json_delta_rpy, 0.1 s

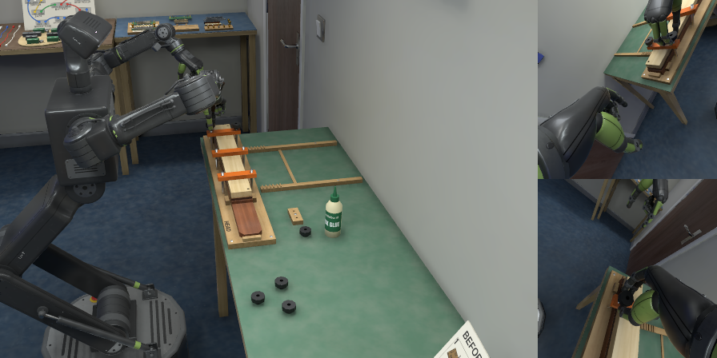R 407 159 109, 1 0 -100, 18 98 0, 25, tips 14 28 124, 23 68 125, 6 68 125, -10 43 56, -22 42 51. L 371 438 150, 1 0 -100, -84 55 0, 49, tips 15 -3 125, 15 -90 126, 6 -44 74, -10 -40 66, -21 -39 60. Base. Camera 235 -1685 916, 17 86 -48, 98 -20 0

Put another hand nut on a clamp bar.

{"right": {"rotation": {"roll": 0.0, "pitch": 0.0, "yaw": -6.5}, "grip": 0.29, "thumb": {"thumb_x": 0.1, "thumb_y": -2.5, "thumb_z": 0.2}, "index": {"index_x": -0.4, "index_y": 2.3, "index_z": 0.0}, "middle": {"middle_x": 0.0, "middle_y": 2.4, "middle_z": -0.1}}, "left": {"position": {"x": 0.0, "y": 0.3, "z": -0.1}}}
